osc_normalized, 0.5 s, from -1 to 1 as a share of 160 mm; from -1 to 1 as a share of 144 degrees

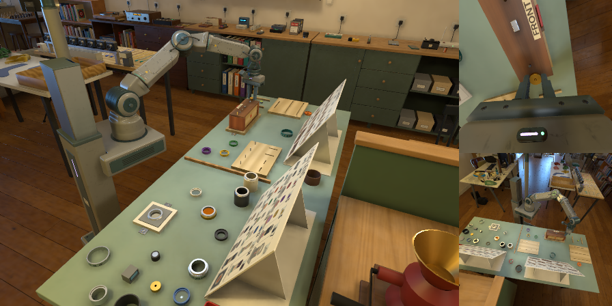R 656 -249 112, 0 0 -100, -6 100 0, 23. Base. Camera -489 -1122 680, 63 56 -54, 68 -74 2

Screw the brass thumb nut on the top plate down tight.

[-0.001, 0.000, 0.000, 0.001, -0.003, -0.111, 0.99, 0.000, 0.000, 0.000]
